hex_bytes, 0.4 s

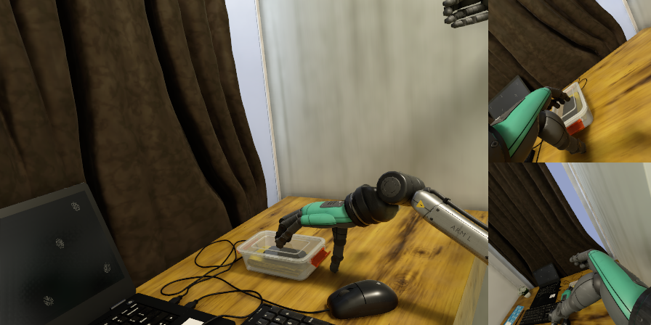R 440 -80 761, -76 31 -57, -63 -11 77, 96, tips 15 -12 123, 21 106 124, 4 106 125, -13 107 122, -28 104 102. L 83 331 704, -33 91 23, 75 40 -52, 89, tips 15 4 125, 21 -100 125, 4 -101 124, -12 -98 122, -27 -97 106. Camera 368, -3 20 98, 99 13 0

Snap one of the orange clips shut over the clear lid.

8008008008008008000008008008008008008008008008008008008008008008008097E67FD80080080050F8077778017FC8908048028617FB80189C7FF8058B3836
